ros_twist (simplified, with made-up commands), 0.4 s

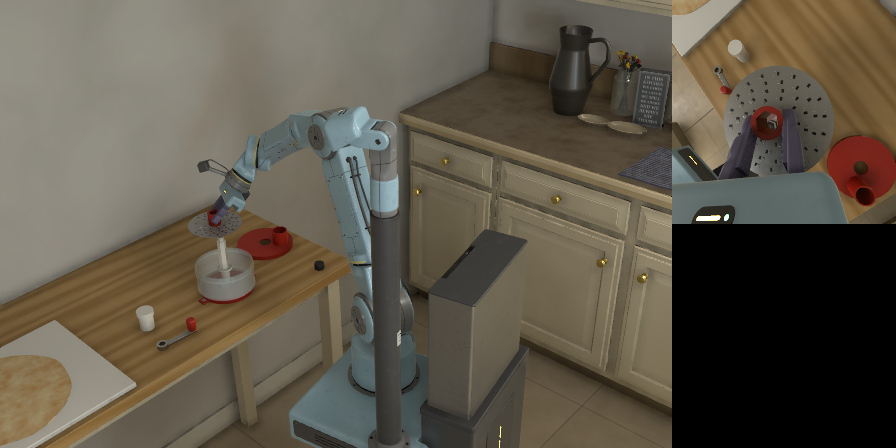R 588 -66 215, 43 53 -73, 77 -63 0, 29. Base. Camera -697 1260 1222, 49 -71 -50, -84 -54 -5

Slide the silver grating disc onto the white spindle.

twist: {linear: {x: -0.014, y: -0.001, z: -0.006}, angular: {x: 0.00, y: -0.01, z: 0.01}}
gripper: {position: 0.000}
cmd_vel: {linear: {x: 0.000, y: 0.000}, angular: {z: 0.000}}
